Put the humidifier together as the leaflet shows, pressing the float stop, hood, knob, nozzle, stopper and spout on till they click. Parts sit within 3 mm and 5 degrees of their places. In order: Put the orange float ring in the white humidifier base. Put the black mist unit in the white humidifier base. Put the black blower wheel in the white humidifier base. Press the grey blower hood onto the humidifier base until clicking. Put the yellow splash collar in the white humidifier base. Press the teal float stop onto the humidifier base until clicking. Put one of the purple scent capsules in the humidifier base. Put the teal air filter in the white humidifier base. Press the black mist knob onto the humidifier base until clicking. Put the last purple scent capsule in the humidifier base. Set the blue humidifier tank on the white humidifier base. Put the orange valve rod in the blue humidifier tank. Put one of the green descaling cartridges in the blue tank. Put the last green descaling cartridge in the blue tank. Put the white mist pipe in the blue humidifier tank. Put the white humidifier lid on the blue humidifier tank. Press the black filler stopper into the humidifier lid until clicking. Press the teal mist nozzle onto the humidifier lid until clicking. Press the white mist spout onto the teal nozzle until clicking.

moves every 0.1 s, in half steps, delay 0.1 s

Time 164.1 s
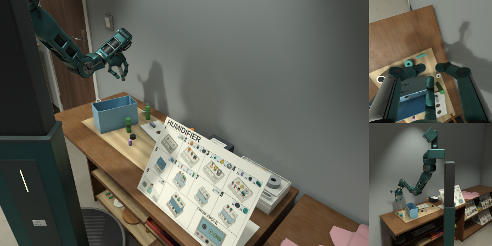C532 R425638584513595528599489489026t500479652i518511652m482511652e399599514

B500500487
R496500501
hold
hold
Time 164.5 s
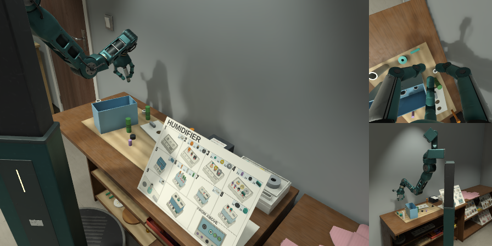C532 R429638582514595527598489486026t500479652i518511652m482511652e401599513

hold
hold
E498500
E482500
E453500
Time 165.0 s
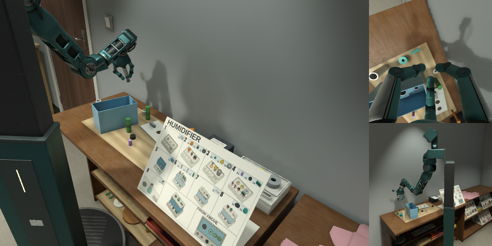C532 R429638583515595527598489486026t500479652i518511652m482511652e400599513

E418500
E389500
E375500
E379500
